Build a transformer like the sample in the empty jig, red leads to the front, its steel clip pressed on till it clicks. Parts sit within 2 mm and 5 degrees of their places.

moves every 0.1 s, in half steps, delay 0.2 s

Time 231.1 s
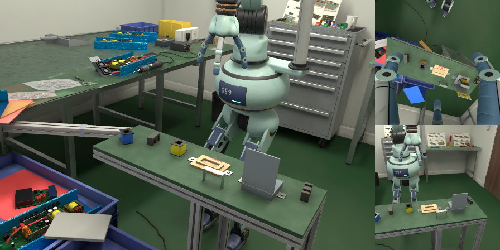C523 R527562516500600500574500433142t500418647i571541647m429541647e549456588

hold
B505500500
B518500500
B534500500
B546500500
B550500500
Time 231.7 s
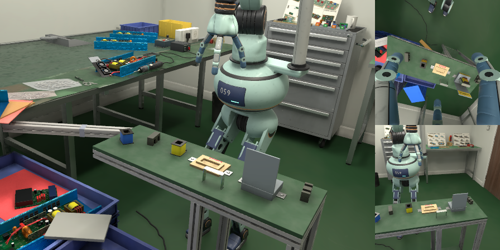C523 R525561513500600500574500432142t500418647i571541647m429541647e547456586

B545500500
B533500500
B517500500
hold
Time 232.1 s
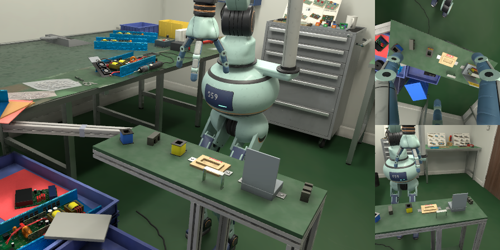C523 R510562497500600501574500432142t500418647i571541647m429541647e533456571

hold
hold
hold
hold
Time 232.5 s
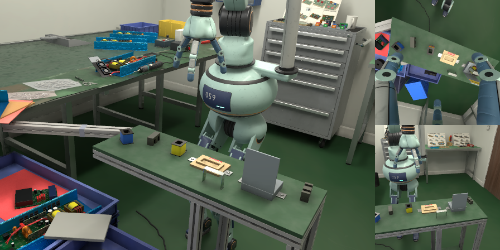C523 R509562496500600500574500432142t500418647i571541647m429541647e530456568

hold
hold
R519510488500492500500t500508500i493496500m507496500
R542524474500482500500t500512500i490494500m510494500
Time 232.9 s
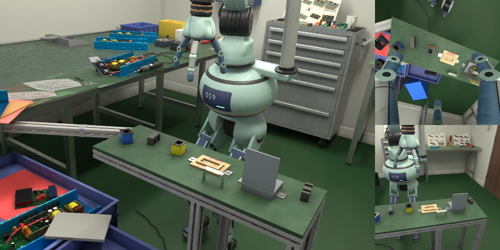C523 R509562496500600500574500432142t500418647i571541647m429541647e530456568

R564538461500470500500t500511500i490495500m510495500
R579546452500464500500t500508499i491495499m509495499
R589552447500460500500t500506500i491495500m509495500
R591552444498458498500t500505500i491494500m509494500
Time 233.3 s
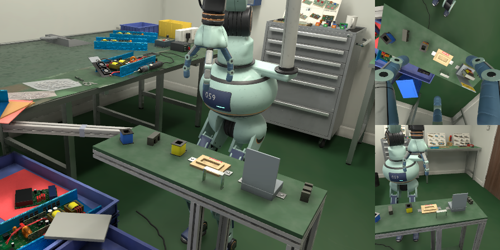C523 R519568489500600501584501445123t500431647i560535647m440535647e532458563

R591552444498458498500t500506500i490494500m510494500
R589552447498458500500t500507500i490494500m510494500
R591552444498458500500t500508500i490494500m510494500
R589552445500460498500t500508500i496498500m504498500
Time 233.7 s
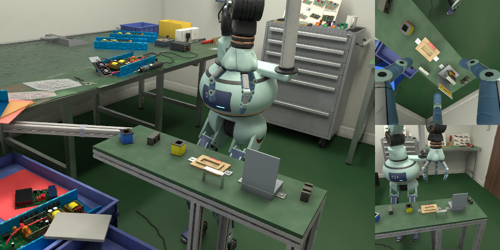C523 R539579477500600501597501474099t500438647i548528647m452528647e538466550

R589552447500460498500t500508500i496498500m504498500
R591552444498458498500t500508500i497498500m503498500
R591552444498458498500t500508500m503498500
R589554447498460498500t500506499i488493498m512493498
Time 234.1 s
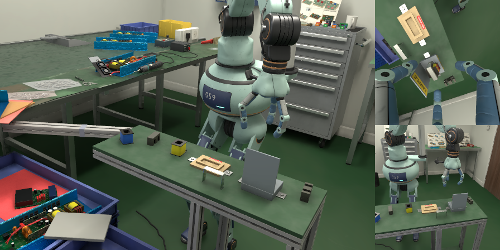C523 R558591465500600501600500505082t500448647i541524647m459524647e547478537

R589554447498460498500t500503500i499500500m501500500
R587552447498460500500
R579556450498464500500
R566560459498470498500i502501500m498501500
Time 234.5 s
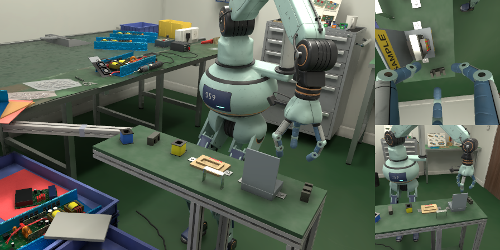C523 R578603453500600501593500536068t500455646i535520646m465520646e558494526

R540550474498480498500
R519536486498490498500
R505520493
hold
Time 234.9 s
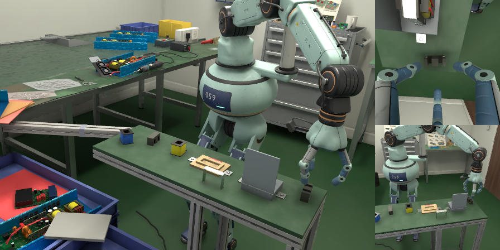C523 R590614445500600501584500554073t500455647i538522647m462522647e567512520

hold
hold
hold
R498510496
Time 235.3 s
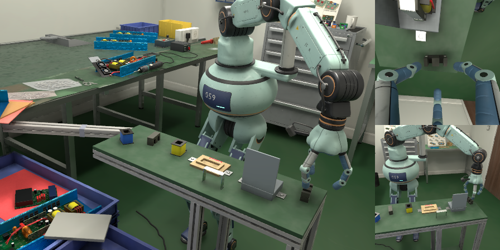C523 R591616445500600500584500554073t500455647i539522647m462522647e568515519

R497522494498498500500
R498530496
R498532498
R498532498
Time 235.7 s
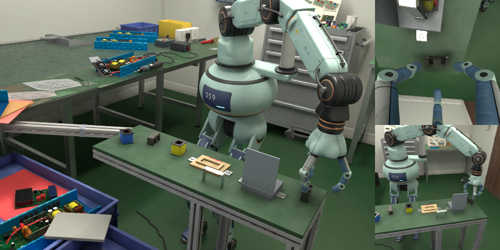C523 R590619444500600500584500555073t500455647i539522647m461522647e568516519

R500528500
R500516500
hold
hold
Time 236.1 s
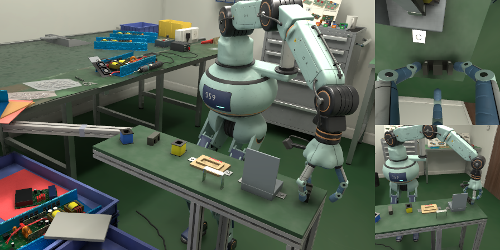C523 R590625444500600500584500555073t500455647i539522647m461522647e568521518

Rt500505500i496497500m504497500
hold
Rt500505500i496497500m504497500
Rt500505500i495498500m505498500
Rt500502500i499500500m501500500
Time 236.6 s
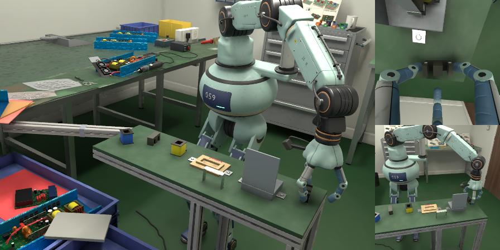C523 R590625444500600499584500555066t500459647i536520647m464520647e568522518

Rt500504499i495497499m504498499
Rt500507498i491494498m508495498
hold
Rt500508498i491492497m507496498
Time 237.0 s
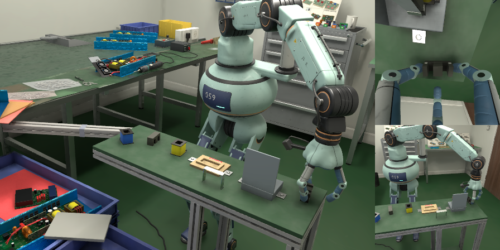C523 R590625444500600499584500555060t500462647i534520647m468518646e568522518

hold
Ri493491498
hold
R500500500
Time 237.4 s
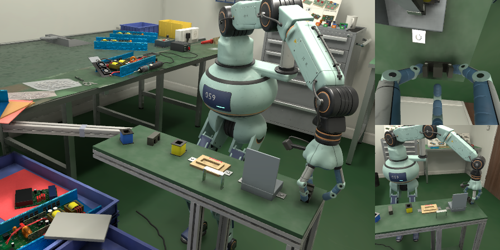C523 R590625444500600499584500555052t500463646i531521646m476514644e568522518

R500496500i494490498
R500476502500502500500
R497452506500504500500
R482432524500518500500
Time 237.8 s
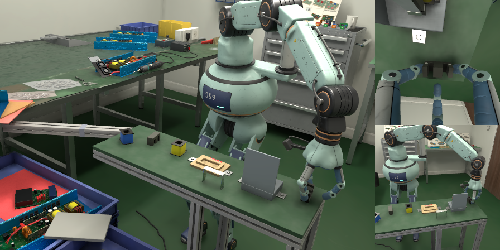C523 R590625444500600500584500555052t500463646i532521647m476514644e568521518

R465428548502532500500
R447450570502546500500
R434476585500560500500
R427496588502566500500
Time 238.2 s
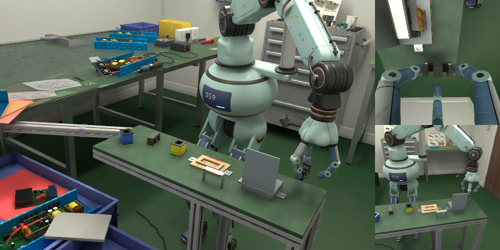C523 R585611451501600499592500539052t500463646i532521647m476514644e565506522

R418504585502568500500
R409508570502570500500i494489498
R399508557502574500500
R393508537504574500500
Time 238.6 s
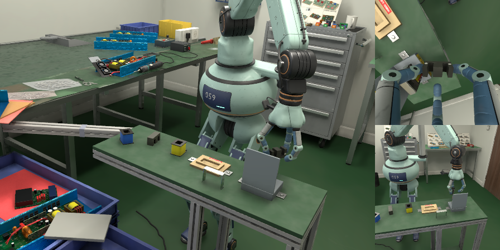C523 R568611470500600499600499491052t500463646i532520647m477514644e555488530

R387506520502570500500
R386508502502568500500
R386510490502566500500
R394516487502558502500
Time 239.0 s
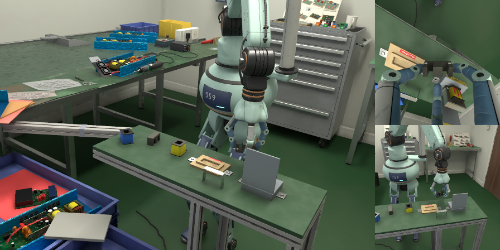C523 R545612477501600499580499440053t500462646i533520647m477514644e542483533

R408524489500550502500
R439530492500534502500
R471528495500516500500
R490516497
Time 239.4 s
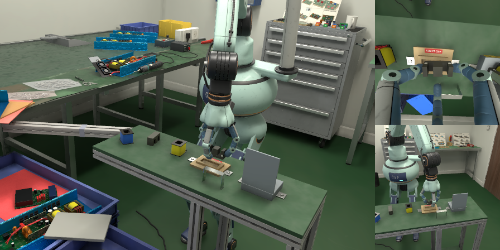C523 R523617475501600500549500413053t500462646i533520647m477514644e530487532

hold
hold
R502500502500500502500
hold
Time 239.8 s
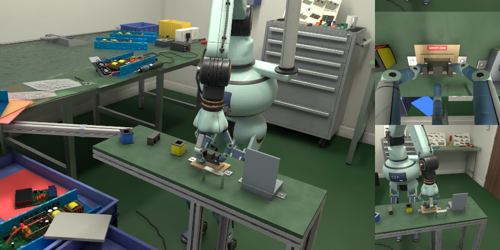C523 R521620474501600500545500411053t500462646i533520647m477514644e528491530

hold
hold
R500504502498500500500
R500508504498498500500
R500514502
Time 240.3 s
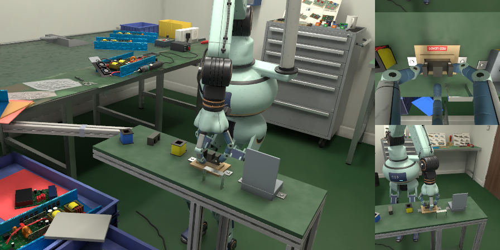C523 R521620474500600500545500411053t500462646i533520647m477514644e528491530

R500520502t500506499i494493498
R500514500t500502500i498497500
Rt500499500i501500500m499501500
Rt500497500i503502500m497502500
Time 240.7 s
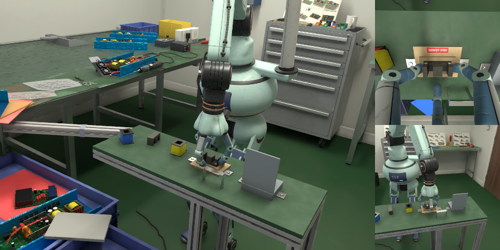C523 R521623475500600499546499411053t500462646i533520647m477514644e528492529

Rt500495500i505503500m495503500
Rt500493500i506503500m489506502
Rt500496500i506503500m489506502
Rt500499500i506503500
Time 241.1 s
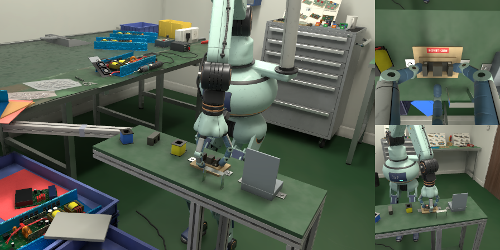C523 R521623475500600499546499411059t500459647i535521647m474515644e528492529

Rt500501500m495503501
Ri503501500
Ri499499500
Ri497498500
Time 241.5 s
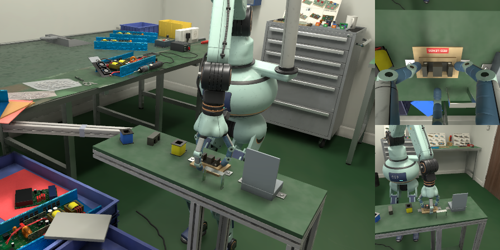C523 R521623475500600499546499411073t500455647i541524647m464521646e528493529

hold
R500496500
R500480500i498499500
R496460504t500505500i500501500m504498500
R478452522500496500500i501501500
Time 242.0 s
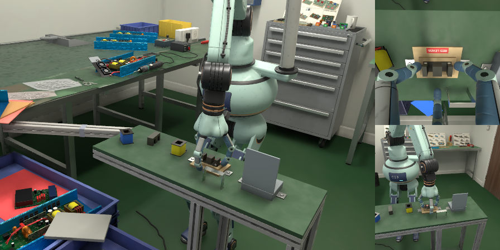C523 R521623475500600499546499411073t500456647i539523647m462522647e528492529

R456456545500494500500t500505500m504498500
R438470561500492500500t500503499i494496499m504498499
R429486570502490500500t500502500i496497500m501499500
R434500565502488500500i496497500
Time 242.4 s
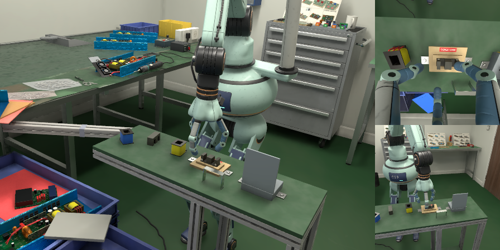C523 R515613482500600499548499413067t500461647i539523647m466520647e526484535

R444508558502490500500t500501500i499499500m501499500
R460512540502494500500t500505499i495497499m507496499
R476514525t500499500i498499500m501500500
R489510509t500498500m498501500
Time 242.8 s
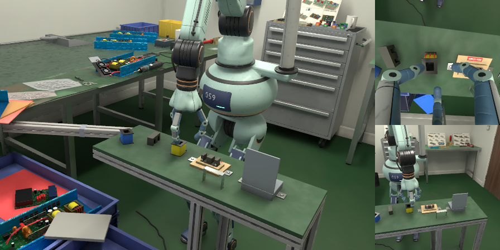C523 R502613495501600499555499416061t500463646i535520646m467519646e518479542

R496504502
hold
hold
hold
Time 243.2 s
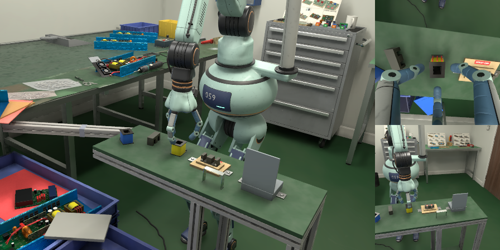C523 R500615497500600500555500417060t500462646i533519646m467519646e516480542

R500514500
R498528502
R498532502
R500530502
R500518500
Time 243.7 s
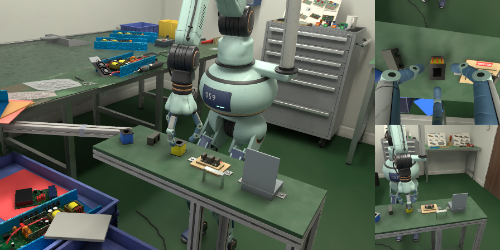C523 R499618497500600500555500417060t500462646i533519646m467519646e516482541

R500506500
hold
Rt500504500i496498500m504498500
hold
